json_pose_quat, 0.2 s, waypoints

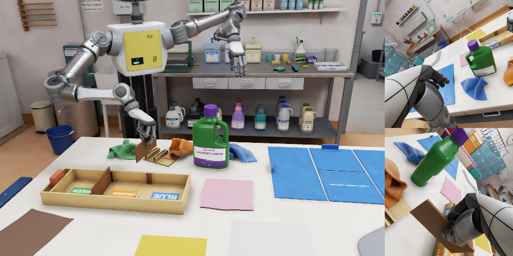R 681 -209 157, 16 -19 -97, 73 68 -1, 1, tips 17 42 134, 26 60 136, 7 59 135, -11 47 60. L 543 337 364, 0 0 -100, -97 26 0, 104, tips 9 10 133, 25 -112 135, 7 -113 135, -11 -113 131. Base. Camera 1878 -572 746, -82 40 -40, 45 89 -4
{"right": {"position": [0.681, -0.209, 0.157], "rotation": [0.111, 0.397, 0.910, -0.054], "gripper": 0.001, "thumb": [0.017, 0.042, 0.134], "index": [0.026, 0.060, 0.136], "middle": [0.007, 0.059, 0.135], "ring": [-0.011, 0.047, 0.060]}, "left": {"position": [0.543, 0.337, 0.364], "rotation": [0.001, -0.609, 0.793, 0.001], "gripper": 0.104, "thumb": [0.009, 0.010, 0.133], "index": [0.025, -0.112, 0.135], "middle": [0.007, -0.113, 0.135], "ring": [-0.011, -0.113, 0.131]}, "base": [0.000, 0.000, 0.000]}

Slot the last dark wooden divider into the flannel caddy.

{"right": {"position": [0.732, -0.235, 0.157], "rotation": [0.117, 0.366, 0.922, -0.050], "gripper": 0.000, "thumb": [0.017, 0.054, 0.130], "index": [0.024, 0.054, 0.133], "middle": [0.007, 0.053, 0.133], "ring": [-0.011, 0.046, 0.060]}}
